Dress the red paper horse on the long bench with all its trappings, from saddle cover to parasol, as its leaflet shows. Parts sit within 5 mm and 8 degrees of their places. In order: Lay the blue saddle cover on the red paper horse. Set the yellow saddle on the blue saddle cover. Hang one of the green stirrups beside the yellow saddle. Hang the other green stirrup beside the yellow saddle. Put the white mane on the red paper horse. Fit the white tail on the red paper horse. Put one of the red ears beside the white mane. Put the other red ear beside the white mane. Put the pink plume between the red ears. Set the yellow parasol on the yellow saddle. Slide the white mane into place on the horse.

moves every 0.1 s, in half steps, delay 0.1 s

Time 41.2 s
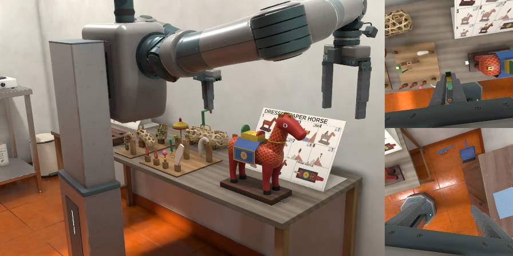C516 R599567525500600500533500406128e546510459 L514601700503600503570500428015e441514745

L564428400e603452450
L566432398498500502500e602458446
L568436399498500502500e601462440
L571440395e600464433
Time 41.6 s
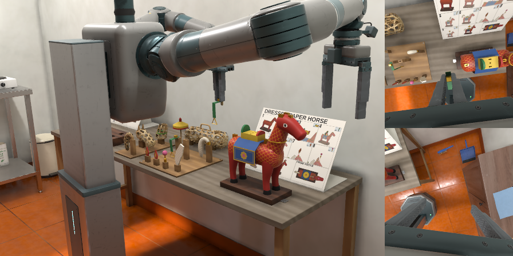C516 R599567525500600500533500406128e546510459 L526588683502600503570501428015e459505737

L571448393498500502500e599468427
L571466391e600478421
L569490393498500500500e598496421
L563532402496500499500e593522426
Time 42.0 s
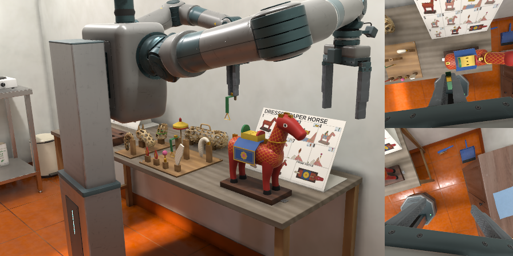C516 R599567525500600500533500406128e546510459 L540581662500600501570501428015e481499722

L554570417
L542598437
L529606455
L515598474
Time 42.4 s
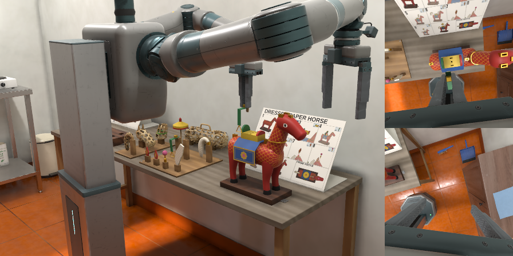C516 R600567525500600500533500406128e546510459 L548592651500600500570500428015e492504714

L505584487
L499566496
L498550500
L498530502500500500500
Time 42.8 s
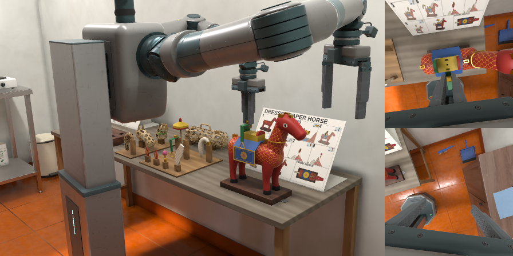C516 R599567525500600500533500406128e546510459 L550607648501600500570500428015e497514711

hold
hold
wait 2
L496500501
L496500501502500500500
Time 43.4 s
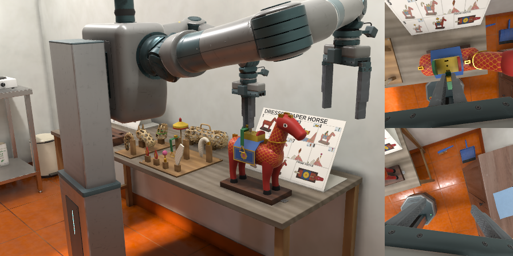C516 R599567525500600500533500406128e546510459 L550609648500600500570500428015e497517711

L498504502
L498506502
L498508502
L496510501500500498500
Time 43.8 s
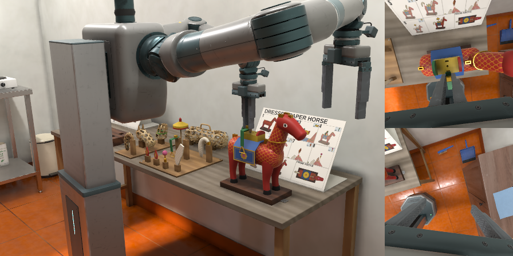C516 R599567525500600500533500406128e546510459 L550611648500600501570501428015e498518710

L496510501
L496510501
L498510502
L498510500
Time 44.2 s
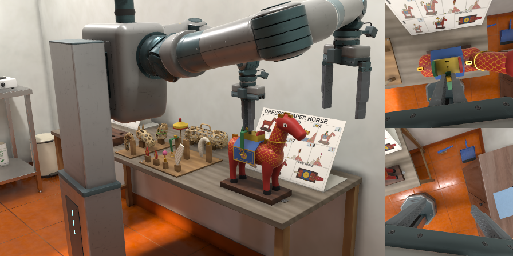C516 R599567525500600500533500406128e546510459 L550612649501600501570500428015e498518710

L498510500
L498510500
L496510501
L496510501
